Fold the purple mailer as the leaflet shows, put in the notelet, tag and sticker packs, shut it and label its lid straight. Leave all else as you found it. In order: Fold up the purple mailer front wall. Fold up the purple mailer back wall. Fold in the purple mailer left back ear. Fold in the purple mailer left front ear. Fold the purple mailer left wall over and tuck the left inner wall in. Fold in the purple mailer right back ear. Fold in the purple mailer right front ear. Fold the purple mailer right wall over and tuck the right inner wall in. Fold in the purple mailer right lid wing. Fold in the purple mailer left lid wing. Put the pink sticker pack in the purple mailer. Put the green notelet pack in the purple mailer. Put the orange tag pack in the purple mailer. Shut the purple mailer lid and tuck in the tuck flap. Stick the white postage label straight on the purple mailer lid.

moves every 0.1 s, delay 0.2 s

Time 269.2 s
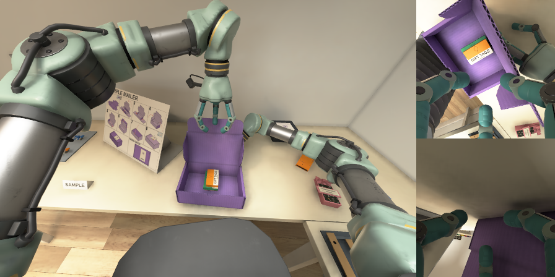C541 R508620352429565473516477404048t500468647i528516646m472517646e596576315 L506563338500600494510506599039t500526647i524486647m475486647e445516307 E493540

L499497492t500495500i495503500m505503500
L499497492503501500500t500495500i495503500m505503500
L499497493t500495500i495503500m505503500
L499498494502500499500t500495500i494503499m505503499
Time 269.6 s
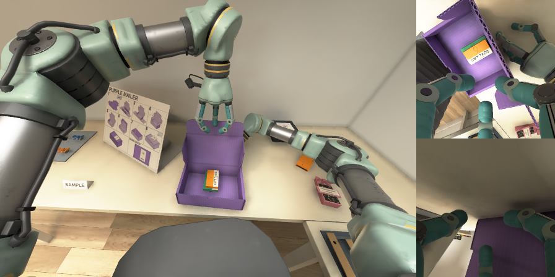C541 R508620352429565473516477404048t500468647i528516646m472517646e596576315 L506562336500600498510502599026t500519647i519490647m481489647e443515307 E493540

L499497495502500499500t500495500i494503499m505503499
L498494496t500495500i495503500m505503500
L498490497t500495500i496502500m504502500
L499485497500500500500t500495500i496502500m504502500
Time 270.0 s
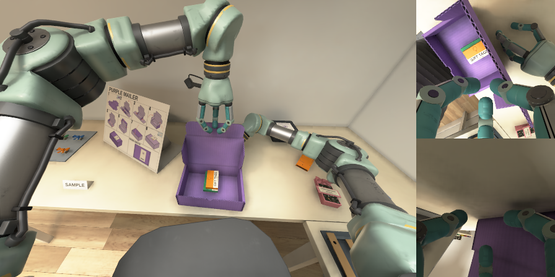C541 R508620352429565473516477404048t500468647i528516646m472517646e597576315 L506562334500600500511500599012t500513646i512493647m486492647e442515307 E493540

L499482497t500495500i495503500m505503500
L499482497t500495500
L499485497t500496500i495503500m505503500
L499490498m505503500
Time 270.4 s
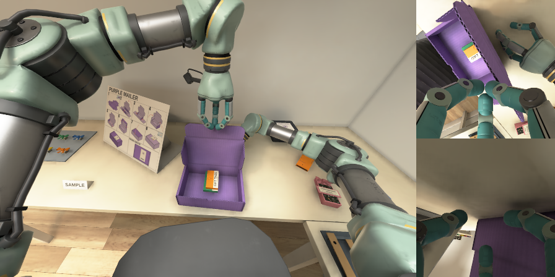C541 R508620352429565473516477404048t500468647i528516646m472517646e596576315 L506557334500600500511500599002t500507647i508495647m491495647e443512305 E493540

L499494498t500496498i495503497m505503497
Lt500494497i493504496m506504496
Li493504496
hold
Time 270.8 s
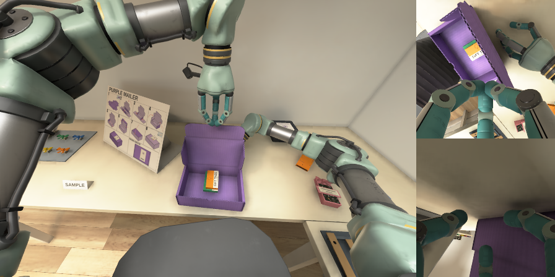C541 R508620352429565473516477404048t500468647i528516646m472517646e596576315 L506555334500600500511500599000t500506647i506496647m493496647e443510304 E493540

hold
L499501503
L499504508
L499507511
L499508510
L499508506m506503497
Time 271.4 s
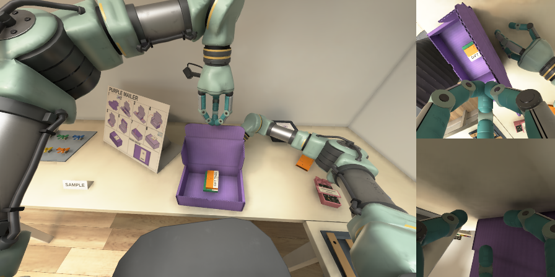C541 R508620352429565473516477404048t500468647i528516646m472517646e596576315 L506556336500600500510500599000t500506647i506496647m493496647e444511305 E493540

L499507503t500495498i494504497
L499507500
L499506498
L499505496m505503497
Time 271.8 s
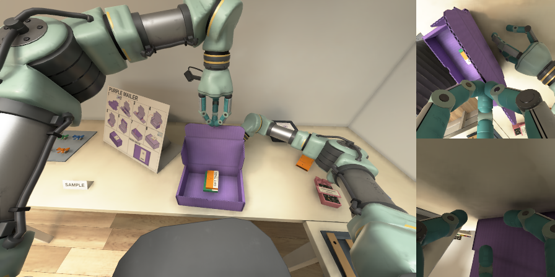C541 R508620352429565473516477404048t500468647i528516646m472517646e596576315 L506559338500600500511500599000t500506647i506495648m493495647e444513306 E493540

L498504492i494504496
L498504490t500484490i480512485m520512486e495508504
L498505488t500473480i467520469m532519470
L498506487501501500500t500468474i462523458m538523459
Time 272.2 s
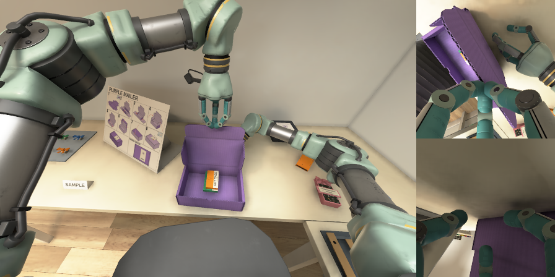C541 R508620352429565473516477404048t500468647i528516646m472517646e597576315 L506560336500600500511500599000t500505647i506495647m493495647e443513306 E493540

L497506485503501500500t500468475i462524459
L497507484504500500500m537523460
L497508483505500499500
L497510482505500499500
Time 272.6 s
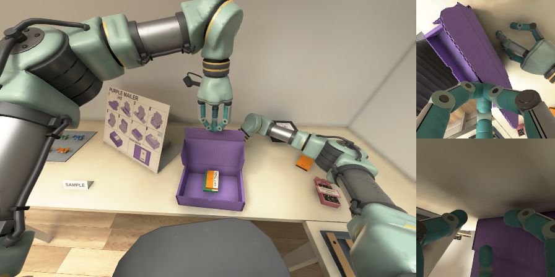C541 R508620352429565473516477404048t500468647i528516646m472517646e596577315 L505561333501600503511497599000t500503645i505495647m495495646e440515307 E493540

L497512482505500499500
L497513483506500500500t500470476
L497513484506500500500
L498510488
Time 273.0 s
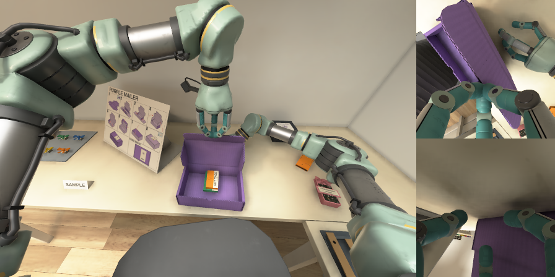C541 R508620352429565473516477404048t500468647i528516646m472517646e596577315 L505563328502600508511491599000t500503645i504494647m495495646e437516308 E493540

L498507493t500471478i464524462m536523463
Lt500474481i467522468m532521469
Lt500478484i471520473m529519474
Lt500481488i475518479m525516480
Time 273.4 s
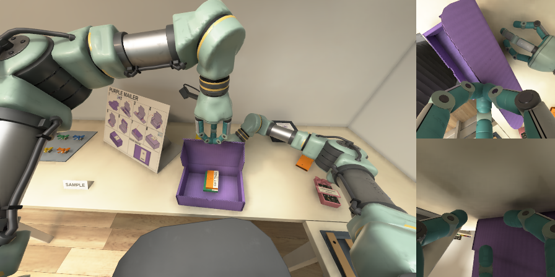C541 R508620352429565473516477404048t500468647i528516646m472517646e596577315 L505565325502599512511488599000t500503645i505494647m495495646e435517308 E493540

Lt500485491i479515484m520514485
R499499498 L499503498500500500500t500489494i484512489m516511489
R499499494500501500500 L499508495503500500500t500493497i489509493m511508494
R498499489 L499513492506500499500t500495498i492507495m507506496
R498499486500502500500 L499519490508500499500
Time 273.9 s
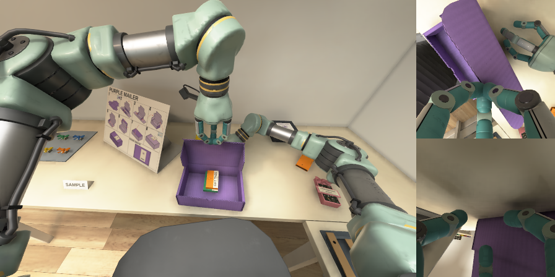C541 R508620352429565473516477404048t500468647i528516646m472517646e597577315 L505565324502599513511487599000t500504646i505494647m494495647e435517308 E493540

R498498485 L499522490509500499500
R498498488 L499525492508500499500
R499498493501501500500 L499527494507500499500
R499499496 L500527497506500499500i491508494m509507494
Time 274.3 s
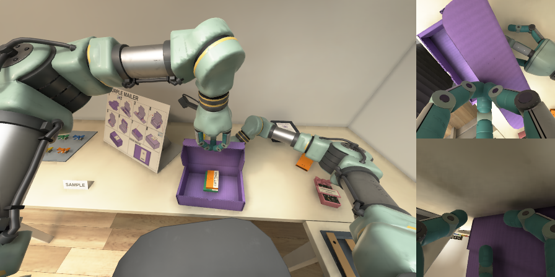C541 R507620348428565474514477404048t500468647i528516646m472517646e600577313 L505571322503598522511478597000t500503646i505495647m493494647e434520309 E493540

L500524499t500494497i490509493m511508493
L500517499503500500500t500493496i489510492m512509492
Lt500492496i487510492m513509492
L499504499t500491495i486510490m514510491
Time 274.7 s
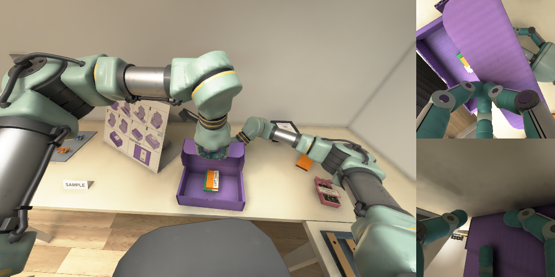C541 R507620347428565475514478403048t500468647i528516646m472517646e600577312 L505578322503596527510473596000t500504646i506494648m493494648e433524310 E493540

Lt500490494i485511489m515510490
Lt500489494i484512489m516511489
Lt500488493i483512488m517511488
L499499499
L499494499498500500500t500501498i495505494m505505494
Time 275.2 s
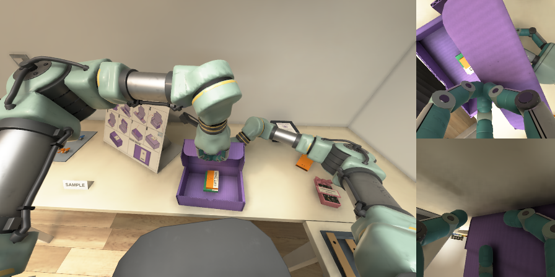C541 R507620347428565475514478403048t500468647i528516646m472517646e600577312 L505579322503596528510472596000t500504646i505495648m493495647e433525311 E493540

L499487498496500500500t500524502i517493500m484492500
L499481499494500500500t500535502i532483500m469483500
L499478500493500500500t500538501i532482501m469482501
L499478503493500501500t500530498i521488499
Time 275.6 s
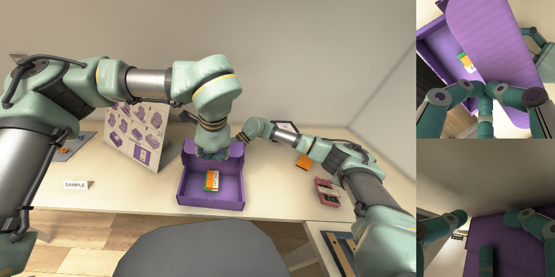C541 R507620347428565475514478403048t500468647i528516646m472516646e600577312 L504577321503597524511475596026t500522647i518490647m482489647e433523310 E493540

L499478506492500501500t500521497i509495499m491495499
L500478509492500501500t500511498
L501478511491500501500t500498501
L501480511492500501500t500492502
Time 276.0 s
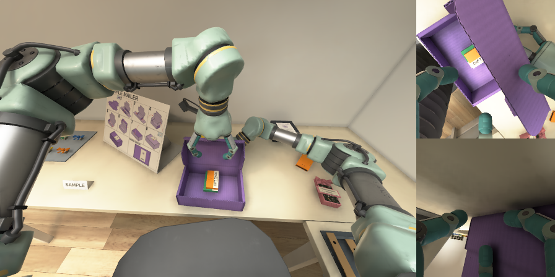C541 R507620347428565475514478403048t500468647i528516646m472516646e600577312 L504570323502599516511484598079t500554645i538478647m462478647e434519308 E493540

L500482511492500501500
L500487510493500500500t500496501
L500492509494500500500t500498500
L500496509495500500500
